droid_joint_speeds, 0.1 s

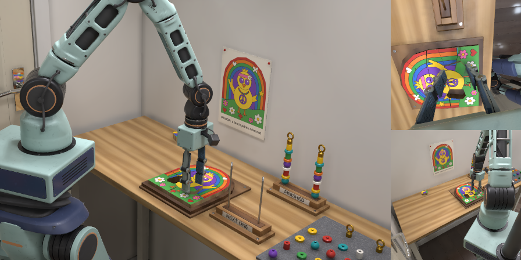R joints 62 33 8 121 -10 26 -120, 261 -333 58, 0 1 -100, -96 29 0, 53. Torso joints 382. Base. Camera -1116 -807 848, 87 30 -39, 34 -94 4

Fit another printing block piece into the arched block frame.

[0.01, 0.02, 0.00, 0.01, -0.01, -0.03, 0.00, 0.65, 0.000, 0.000, 0.000, 0.00]
